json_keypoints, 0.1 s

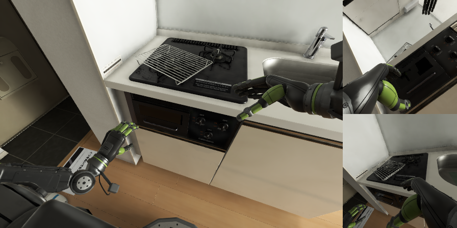R 435 -44 318, -9 76 -64, 99 11 -1, 96, tips 15 -12 123, 21 106 124, 4 106 125, -13 107 122, -28 104 102. L 379 293 74, 82 -13 -56, -55 11 -83, 70, tips 15 -4 125, 21 -89 125, 4 -89 125, -13 -89 122, -27 -88 109. Camera 96 28 575, 66 23 -72, 33 -94 0
{"right": {"points": [445.4, -135.1, 395.3, 377.0, -49.9, 318.9, 492.3, -37.3, 317.8], "thumb": [14.9, -12.0, 123.1], "index": [21.1, 105.6, 124.2], "middle": [3.9, 106.3, 125.3], "ring": [-12.6, 106.7, 121.6], "little": [-28.1, 104.3, 102.2]}, "left": {"points": [281.4, 308.9, 141.5, 354.3, 298.1, 36.6, 404.2, 288.6, 110.9], "thumb": [15.2, -4.3, 124.5], "index": [20.6, -89.3, 125.1], "middle": [4.3, -89.3, 125.4], "ring": [-12.8, -89.5, 121.5], "little": [-27.1, -88.3, 109.4]}}

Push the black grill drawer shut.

{"done": true}
